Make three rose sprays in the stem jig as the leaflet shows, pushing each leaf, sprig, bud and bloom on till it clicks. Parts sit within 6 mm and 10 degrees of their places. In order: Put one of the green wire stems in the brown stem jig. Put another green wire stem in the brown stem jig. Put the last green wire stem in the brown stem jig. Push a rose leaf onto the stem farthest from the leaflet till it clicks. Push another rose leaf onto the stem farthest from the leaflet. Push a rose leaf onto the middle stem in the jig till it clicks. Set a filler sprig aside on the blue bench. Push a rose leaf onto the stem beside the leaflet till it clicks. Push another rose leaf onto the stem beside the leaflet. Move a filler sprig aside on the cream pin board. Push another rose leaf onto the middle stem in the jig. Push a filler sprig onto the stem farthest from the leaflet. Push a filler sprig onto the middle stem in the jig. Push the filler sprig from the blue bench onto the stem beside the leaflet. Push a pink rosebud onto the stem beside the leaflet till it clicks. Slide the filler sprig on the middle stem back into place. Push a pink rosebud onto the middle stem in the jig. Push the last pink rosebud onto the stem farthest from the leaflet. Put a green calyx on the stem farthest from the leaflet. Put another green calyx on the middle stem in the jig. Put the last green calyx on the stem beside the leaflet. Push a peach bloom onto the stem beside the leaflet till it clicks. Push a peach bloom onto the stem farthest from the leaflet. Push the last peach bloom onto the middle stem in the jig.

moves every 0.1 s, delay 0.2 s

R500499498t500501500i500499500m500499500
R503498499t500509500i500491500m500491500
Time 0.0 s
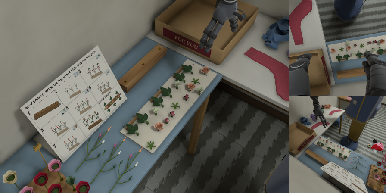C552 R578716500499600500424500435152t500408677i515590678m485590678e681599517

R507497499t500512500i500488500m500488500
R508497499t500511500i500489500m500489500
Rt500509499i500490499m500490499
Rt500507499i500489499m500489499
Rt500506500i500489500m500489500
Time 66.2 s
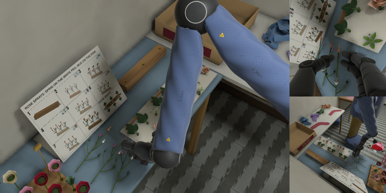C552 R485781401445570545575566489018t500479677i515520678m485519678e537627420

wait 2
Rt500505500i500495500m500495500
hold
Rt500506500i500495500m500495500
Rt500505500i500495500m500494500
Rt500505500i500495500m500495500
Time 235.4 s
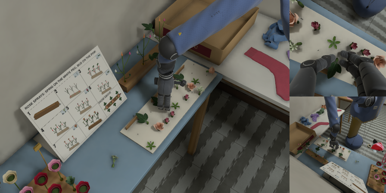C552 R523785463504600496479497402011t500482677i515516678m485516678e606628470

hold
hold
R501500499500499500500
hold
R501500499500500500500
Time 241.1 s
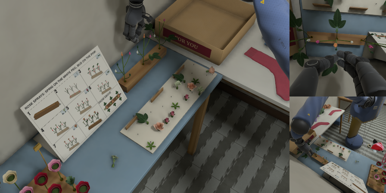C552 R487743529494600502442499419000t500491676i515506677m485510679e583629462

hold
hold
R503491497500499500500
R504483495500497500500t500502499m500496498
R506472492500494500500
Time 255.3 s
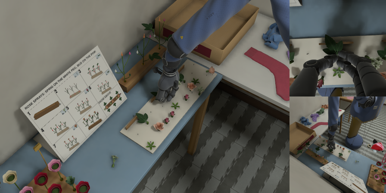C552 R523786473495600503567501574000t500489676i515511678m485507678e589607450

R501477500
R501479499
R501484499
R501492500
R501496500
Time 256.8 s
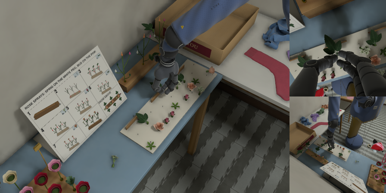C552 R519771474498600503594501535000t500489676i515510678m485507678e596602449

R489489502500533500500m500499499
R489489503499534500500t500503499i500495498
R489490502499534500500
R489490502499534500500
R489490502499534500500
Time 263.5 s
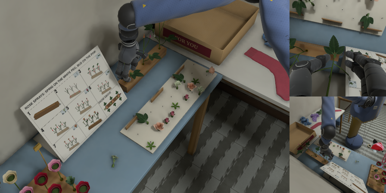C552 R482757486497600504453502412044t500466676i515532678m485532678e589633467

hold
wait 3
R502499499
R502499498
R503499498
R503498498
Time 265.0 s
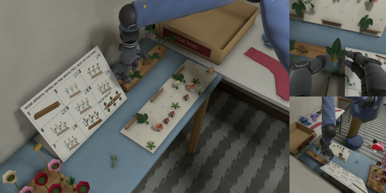C552 R482757486497600504453502412044t500466676i515532678m485532678e589633467

R498492500
R497490498
R496491494
R496494490
R497497490
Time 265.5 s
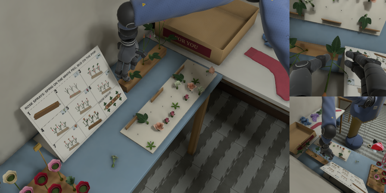C552 R480754485497600504453502412044t500466676i515532678m485532678e588632466

R499498492
R501498496
R501498498
hold
hold
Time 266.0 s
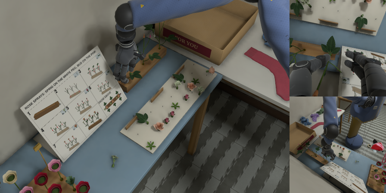C552 R479754482497600504453502412044t500466676i515532678m485532678e587632465

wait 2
R501499498
R500501497
R499502496
R499502497
R500501498
R501500499
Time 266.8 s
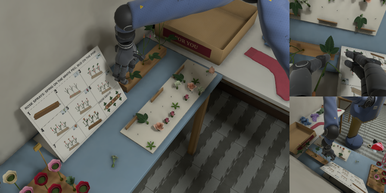C552 R478756481497600504453502412044t500466676i515532678m485532678e586633465

R501499499
R501499499
hold
hold
hold
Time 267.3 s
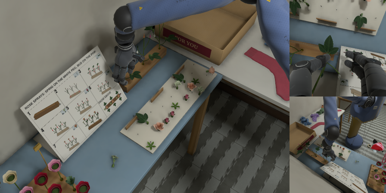C552 R478756481497600504453502412044t500466676i515532678m485532678e586634465

R502499499
R502500499
hold
hold
Rt500499501
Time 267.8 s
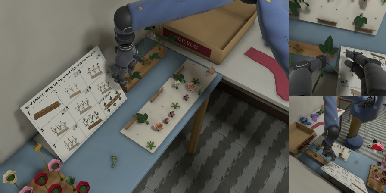C552 R478756481497600504453502412043t500466676i515532678m485532678e586634465

hold
hold
R501500500
hold
R501501499
hold
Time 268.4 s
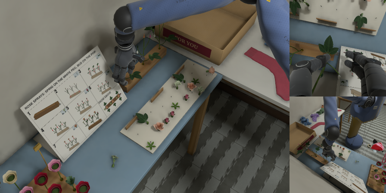C552 R478756481497600504453503412044t500466677i515532678m485532678e586634465

Rt500499500
hold
hold
R503501500
R503500500
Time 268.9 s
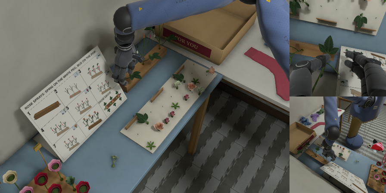C552 R478756481497600505453503412044t500466676i515532678m485532678e585634465

R502500499
R501500498
R500500498
R499500499
R501500501
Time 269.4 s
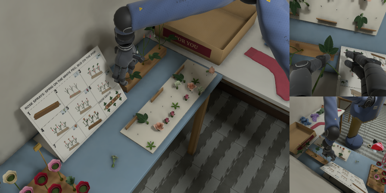C552 R478756481497600505453503412044t500466676i515532678m485532678e586634465

R502500502t500499501
R503499501
R502499499
R502497498
R502494499
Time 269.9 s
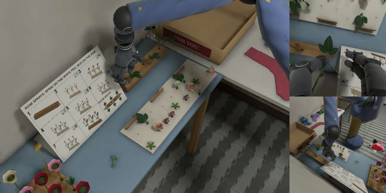C552 R478756481497600504453503412044t500466677i515532678m485532678e586634465

R501492499
R501492499t500501499
R501494499
hold
hold
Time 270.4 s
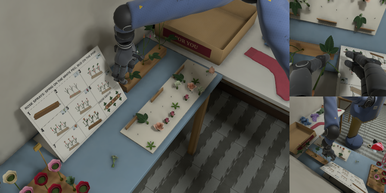C552 R478754481497600504453502412044t500466677i515532678m485532678e586633465

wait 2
R502499499
R503501499
R503503499
R502504499
hold
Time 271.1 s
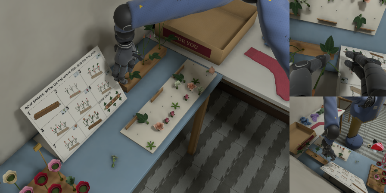C552 R479755481497600504453502412044t500466676i515532678m485532678e586633465

R501500499
hold
R502499500
hold
hold
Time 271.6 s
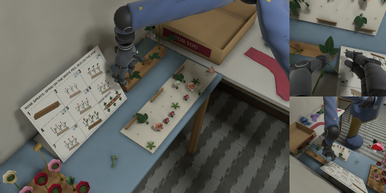C552 R479756481497600504453502412044t500466676i515532678m485532678e586634466

hold
hold
R501499499
R501500499
R502500499
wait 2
R501499499
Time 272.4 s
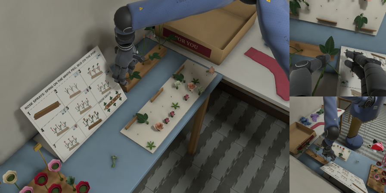C552 R479757481497600504453502412044t500466676i515532678m485532678e586634466

Rt500499501
hold
hold
hold
R502500500
hold
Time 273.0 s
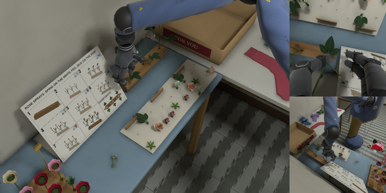C552 R479757481497600504453502412044t500466677i515532678m485532678e586634466

R501501499
Re495503499
hold
Rt500499500
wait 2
R503500500
R504500500
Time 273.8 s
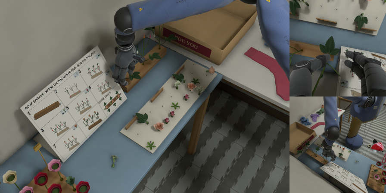C552 R479757481497600505453503412043t500467676i515532678m485532678e586633465

R502500498
R500500497t500498501
R499500498
R499500500
R501500501
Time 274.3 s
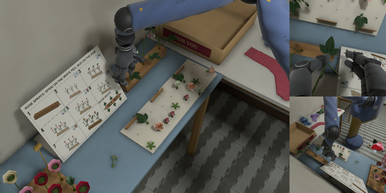C552 R478757481497600504453503412044t500466677i515532678m485532678e585633465

R503501502
R504500501
R503499499
R502497498
R501494498
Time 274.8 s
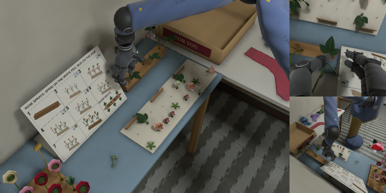C552 R479757481497600504453502412044t500466677i515532678m485532678e586633465

R501491499
R501490499t500501500
R502492499
hold
hold
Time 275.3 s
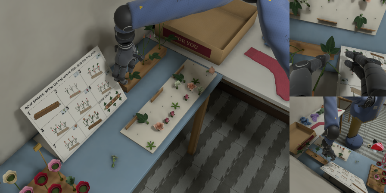C552 R478754481497600504453502412045t500465677i515532678m485532678e586632465

hold
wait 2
R504494498t500493499i500508500m500508500
R507489495t500488499i500513500m500513500
R512481488500501501500
R517477480t500493500i500507500
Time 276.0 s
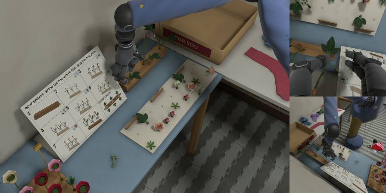C552 R480752480497600504453502412055t500460677i515538678m485538678e588631465

R520482470501502502500
R521494462501503502500
R520509458501504503500
R519522459501504503500
R517532463501504504500e506515509
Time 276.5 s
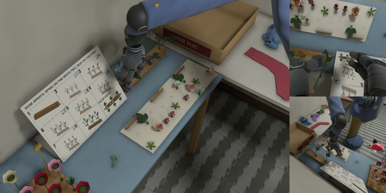C552 R489748464492600506448502414069t500454677i515545678m485545678e600626468

R515537468501504504500
R514540471501504504500
R512540474501504504500
R509533481501503503500
R507522487501502502500
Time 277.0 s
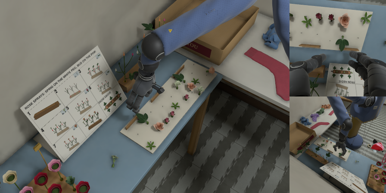C552 R496768448486599510442500419069t500454677i515545678m485545678e601635472

R504510494
hold
R502498499
hold
hold
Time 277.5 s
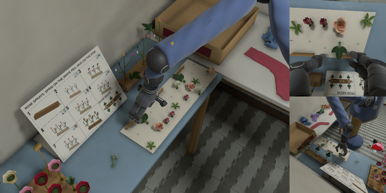C552 R498774445485598511440500420069t500454677i515545678m485545678e600638473

hold
R501503499
R501509498500499500500
R501515497
R500518497501499500500
R500517498
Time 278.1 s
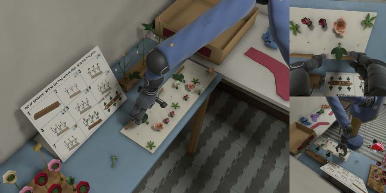C552 R498778445485598511441500419069t500454677i515545678m485545678e599641473

R501513498
R502508499
R502504499
hold
hold
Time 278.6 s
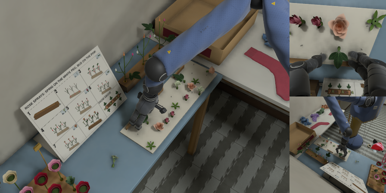C552 R498785444485598511442500419069t500454677i515545678m485545678e596645474

hold
Rt500508500i500491500m500492500
Rt500502500i500499500m500499500
Rt500502500i500498500m500498500
Rt500505500i500494500m500495500
Rt500505500i500495500m500495500
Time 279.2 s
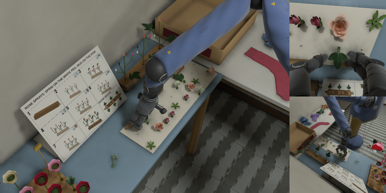C552 R498785444485598511442500419062t500457677i515542678m485542678e596645474

Rt500505500i500495500m500495500
Rt500501500i500499500m500499500
Rt500502499i500499499m500498499
Ri500498499m500497499
hold
Rt500502500m500497500
